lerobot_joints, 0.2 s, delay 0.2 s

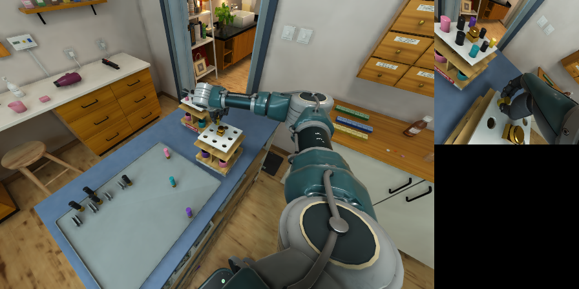R joints 75 62 -83 89 43 -88 97, 613 -434 206, -2 -5 -100, 39 -92 4, 11, tips 15 33 124, 24 58 124, 6 61 126, -10 43 56, -22 42 51. Torso joints 855. Base. Head -39 48. Camera 158 -56 714, 50 -42 -76, -63 -78 2
{"j1.pos": 74.6, "j2.pos": 61.8, "j3.pos": -82.8, "j4.pos": 88.9, "j5.pos": 42.7, "j6.pos": -88.2, "j7.pos": 97.2, "grip.pos": 12, "thumb_x.pos": 15.0, "thumb_y.pos": 33.4, "thumb_z.pos": 124.1, "index_x.pos": 23.8, "index_y.pos": 58.2, "index_z.pos": 124.3, "middle_x.pos": 6.1, "middle_y.pos": 61.0, "middle_z.pos": 126.0, "ring_x.pos": -10.0, "ring_y.pos": 43.1, "ring_z.pos": 55.8, "little_x.pos": -21.8, "little_y.pos": 41.7, "little_z.pos": 50.5, "t1.pos": 854.9, "forward.pos": 0.0, "left.pos": 0.0, "turn_left.pos": 0.0, "pan.pos": -39.1, "tilt.pos": 47.9}

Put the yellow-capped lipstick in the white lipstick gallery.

{"j1.pos": 74.7, "j2.pos": 61.7, "j3.pos": -82.7, "j4.pos": 88.9, "j5.pos": 42.9, "j6.pos": -88.5, "j7.pos": 97.1, "grip.pos": 0, "thumb_x.pos": 15.0, "thumb_y.pos": 33.9, "thumb_z.pos": 124.1, "index_x.pos": 23.8, "index_y.pos": 58.3, "index_z.pos": 124.3, "middle_x.pos": 6.2, "middle_y.pos": 61.2, "middle_z.pos": 126.0, "ring_x.pos": -10.1, "ring_y.pos": 43.4, "ring_z.pos": 55.7, "little_x.pos": -21.4, "little_y.pos": 41.7, "little_z.pos": 50.5, "t1.pos": 854.8, "forward.pos": 0.0, "left.pos": 0.0, "turn_left.pos": 0.0, "pan.pos": -39.1, "tilt.pos": 48.0}
